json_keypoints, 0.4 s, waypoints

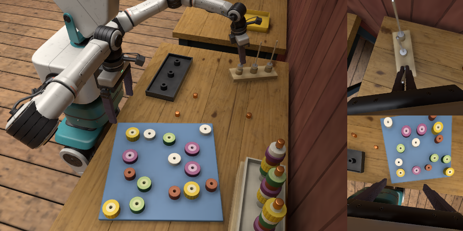R 262 -156 219, 0 0 -100, 0 -100 0, 128. L 634 399 98, 25 12 -96, 41 -91 0, 5. Base. Camera 617 -733 870, -19 65 -73, 96 28 0
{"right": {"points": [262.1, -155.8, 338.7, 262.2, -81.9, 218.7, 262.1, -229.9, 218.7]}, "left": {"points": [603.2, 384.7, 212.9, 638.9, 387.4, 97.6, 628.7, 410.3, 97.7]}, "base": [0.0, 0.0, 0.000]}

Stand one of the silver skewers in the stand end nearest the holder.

{"right": {"points": [261.7, -156.1, 338.8, 261.8, -82.1, 218.8, 261.7, -230.1, 218.8]}, "left": {"points": [560.7, 381.5, 257.6, 594.8, 389.9, 142.4, 584.9, 407.4, 142.5]}, "base": [-0.1, 0.1, 0.000]}
